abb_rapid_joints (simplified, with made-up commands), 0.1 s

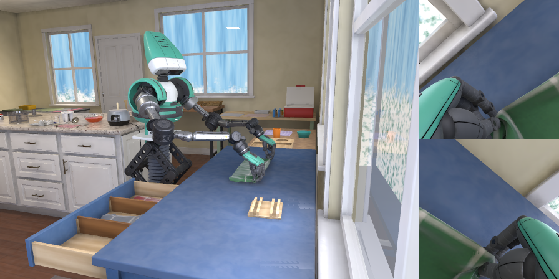R joints 53 43 -60 80 40 -55 40, 607 -237 846, -1 1 -100, 100 -1 -1, 0, tips 15 40 126, 25 50 126, 7 52 127, -10 43 56, -22 42 51. L joints 43 23 -42 78 21 -66 35, 613 145 849, -1 1 -100, -100 0 1, 0, tips 20 -48 123, 21 -61 127, 4 -32 115, -10 -43 56, -22 -42 51. Torso joints 306. Base. Camera 850 -1639 1329, -31 93 -20, 95 31 -3
T_ROB_R: MoveAbsJ [52.6,42.6,-60.1,80.4,39.6,-54.5,40.0], v10, fine, tool0;
T_ROB_R: g_MoveTo 0.0;
T_ROB_R: Set_thumb [14.6,40.2,125.6];
T_ROB_R: Set_index [25.2,50.4,125.8];
T_ROB_R: Set_middle [6.7,52.2,126.9];
T_ROB_R: Set_ring [-10.0,43.2,55.8];
T_ROB_R: Set_little [-21.8,41.6,51.0];
T_ROB_L: MoveAbsJ [43.3,23.1,-42.2,78.3,20.7,-66.0,34.8], v10, fine, tool0;
T_ROB_L: g_MoveTo 0.0;
T_ROB_L: Set_thumb [19.9,-47.8,123.2];
T_ROB_L: Set_index [21.4,-61.0,126.6];
T_ROB_L: Set_middle [4.3,-32.4,115.4];
T_ROB_L: Set_ring [-10.1,-42.6,56.0];
T_ROB_L: Set_little [-21.9,-42.1,51.1];
Set_torso [306.0];
Set_base [0.0,0.0,0.0];

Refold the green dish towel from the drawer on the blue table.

T_ROB_R: MoveAbsJ [52.7,42.6,-60.1,80.3,39.7,-54.5,39.8], v10, fine, tool0;
T_ROB_R: Set_thumb [18.6,74.2,109.6];
T_ROB_R: Set_index [20.2,37.4,119.8];
T_ROB_R: Set_middle [4.7,37.2,116.9];
T_ROB_R: Set_ring [-10.0,43.2,56.8];
T_ROB_R: Set_little [-21.4,41.6,51.1];
T_ROB_L: MoveAbsJ [43.3,23.2,-42.2,78.3,20.8,-66.1,34.7], v10, fine, tool0;
T_ROB_L: Set_thumb [19.9,-76.8,106.2];
T_ROB_L: Set_index [20.4,-39.0,117.6];
T_ROB_L: Set_middle [4.3,-36.4,117.4];
T_ROB_L: Set_ring [-10.6,-42.2,56.5];
T_ROB_L: Set_little [-21.3,-41.5,51.5];
